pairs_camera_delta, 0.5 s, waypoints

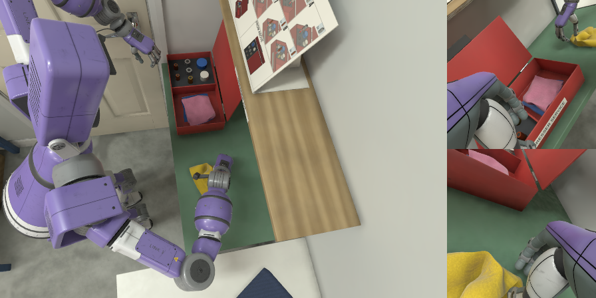R -18 83 1127, -11 35 93, 31 -88 37, 26, tips 15 26 124, 21 67 125, 4 67 125, -13 68 122. L -302 -342 1065, -6 37 93, -96 -26 5, 31, tips 15 -24 124, 21 -69 125, 4 -70 125, -13 -70 122. Base. Camera 1113, 11 -35 -93

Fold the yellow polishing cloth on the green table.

R: position x=-1 y=+4 z=+11 rotation rx=+0.0 ry=+0.1 rz=+0.0 grip=-1 thumb thumb_x=+0 thumb_y=+0 thumb_z=+0 index index_x=+0 index_y=+0 index_z=+0 middle middle_x=+0 middle_y=-1 middle_z=+0 ring ring_x=+0 ring_y=+0 ring_z=+0 | L: position x=+0 y=+0 z=+0 rotation rx=+0.0 ry=+0.0 rz=-0.3 grip=+1 thumb thumb_x=+0 thumb_y=+0 thumb_z=+0 index index_x=+0 index_y=+0 index_z=+0 middle middle_x=+0 middle_y=+1 middle_z=+0 ring ring_x=+0 ring_y=+1 ring_z=+0 | base forward=+0 left=+0 turn_left=+0.0
